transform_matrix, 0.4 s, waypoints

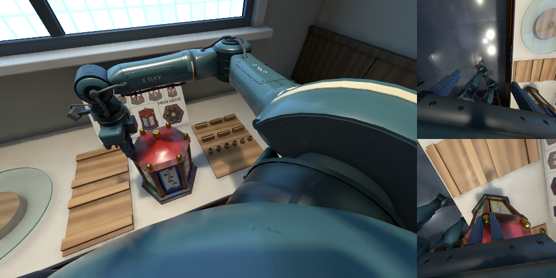R 453 -139 990, 0 1 -100, 80 -60 0, 16. L 299 332 1200, -1 0 -100, 70 -71 0, 110. Base. Head -49 48. Camera 81 -60 1371, 44 -51 -74, -76 -66 0
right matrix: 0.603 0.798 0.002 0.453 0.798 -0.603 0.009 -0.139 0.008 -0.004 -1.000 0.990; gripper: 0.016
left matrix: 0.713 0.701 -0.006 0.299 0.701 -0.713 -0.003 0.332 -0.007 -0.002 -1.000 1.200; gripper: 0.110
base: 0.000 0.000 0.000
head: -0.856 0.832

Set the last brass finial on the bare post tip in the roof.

right matrix: 0.604 0.797 0.001 0.453 0.797 -0.604 0.009 -0.139 0.008 -0.004 -1.000 0.990; gripper: 0.027
head: -0.855 0.832
